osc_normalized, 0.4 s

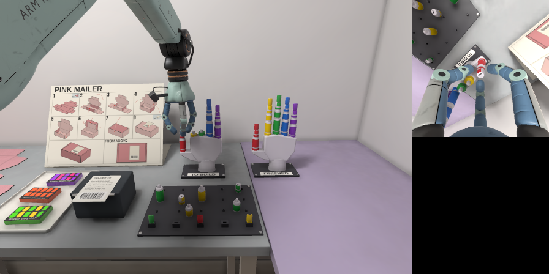R 560 160 149, -5 -4 -100, 70 71 -6, 30, tips 0 -23 147, 20 11 146, -20 11 147. Base. Camera -16 -276 400, 80 48 -36, 51 -86 -3

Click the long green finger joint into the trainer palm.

[-0.088, -0.019, 0.142, 0.001, -0.002, 0.014, 0.57, 0.000, 0.000, 0.000, 0.000, 0.000, 0.000, 0.000, 0.000, 0.000, 0.000, 0.000, 0.000]
